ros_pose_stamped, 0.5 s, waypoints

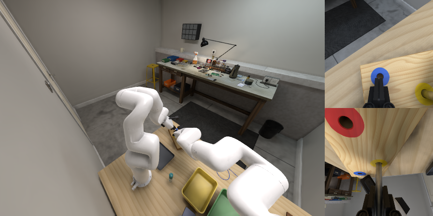R 444 299 103, 32 61 -72, -89 46 0, 11. L 511 367 58, 41 -46 -79, -75 -66 0, 0. Camera -91 51 821, 63 46 -62, 59 -81 0
right_pose: {position: {x: 0.4440, y: 0.2987, z: 0.1026}, orientation: {x: -0.482, y: 0.793, z: 0.193, w: 0.319}}
right_gripper: {position: 0.0112}
left_pose: {position: {x: 0.5111, y: 0.3667, z: 0.0583}, orientation: {x: 0.862, y: -0.388, z: 0.298, w: 0.133}}
left_gripper: {position: 0.0000}

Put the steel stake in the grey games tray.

right_pose: {position: {x: 0.4439, y: 0.2990, z: 0.1479}, orientation: {x: -0.482, y: 0.793, z: 0.193, w: 0.319}}
right_gripper: {position: 0.0001}
left_pose: {position: {x: 0.5112, y: 0.3667, z: 0.0560}, orientation: {x: 0.862, y: -0.388, z: 0.298, w: 0.133}}
left_gripper: {position: 0.0003}
